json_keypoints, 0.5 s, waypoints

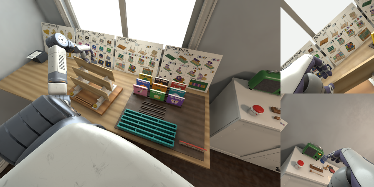R 502 -405 377, 53 0 -85, 85 0 53, 96, tips 15 -12 123, 21 106 124, 4 106 125, -13 107 122, -28 104 102. L 431 701 276, 12 0 -99, -98 -15 -12, 18, tips 15 -31 123, 23 -63 125, 6 -65 125, -10 -40 66, -21 -40 59. Base. Head 37 52. Camera 110 45 750, 49 36 -79, 60 -80 0
{"right": {"points": [437.9, -404.5, 479.2, 452.3, -404.9, 346.7, 550.7, -404.7, 408.2], "thumb": [15.0, -12.1, 123.0], "index": [21.1, 105.7, 124.2], "middle": [4.0, 106.4, 125.3], "ring": [-12.5, 106.8, 121.6], "little": [-28.1, 104.4, 102.2]}, "left": {"points": [417.0, 701.3, 395.6, 412.7, 698.4, 274.2, 449.9, 704.2, 278.7], "thumb": [15.2, -31.1, 123.5], "index": [23.4, -63.2, 125.1], "middle": [6.4, -64.8, 124.6], "ring": [-10.1, -40.0, 65.6], "little": [-21.2, -39.5, 59.1]}, "base": [0.0, 0.0, 0.000], "head": [0.638, 0.914]}

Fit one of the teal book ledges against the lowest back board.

{"right": {"points": [437.9, -404.5, 478.5, 452.2, -405.1, 346.0, 550.6, -404.7, 407.4], "thumb": [14.9, -12.0, 123.1], "index": [21.1, 105.6, 124.3], "middle": [3.9, 106.3, 125.3], "ring": [-12.6, 106.7, 121.6]}, "left": {"points": [386.9, 605.2, 404.2, 395.8, 594.8, 284.3, 421.5, 600.1, 288.6], "thumb": [15.3, -35.7, 122.8], "index": [23.6, -59.8, 124.1], "middle": [6.4, -60.5, 124.1], "ring": [-10.0, -40.4, 64.8], "little": [-21.1, -39.5, 57.6]}, "base": [-0.1, 0.4, 0.000]}
